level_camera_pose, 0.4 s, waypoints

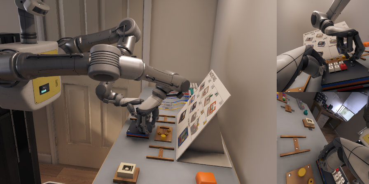R 51 438 855, 1 100 0, -85 0 -53, 6, tips 17 39 133, 26 61 135, 6 62 134, -11 45 61. L 39 445 973, 51 77 -39, -85 53 -6, 0, tips 19 -52 129, 25 -62 135, 7 -64 135, -11 -45 64. Base. Camera 481, 1 30 95, 100 -2 0
R513610464501600500415500447006t500500500i500500500m500500500r500500500 L510611493551577461415553494000t500500500i500500500m500500500r500500500 B500500500

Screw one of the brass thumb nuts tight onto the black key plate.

R513610464500600500406500466000t501515494i498493498m500493498r500501500 L510613493549578461414551494000t497508503i499503499m500504499
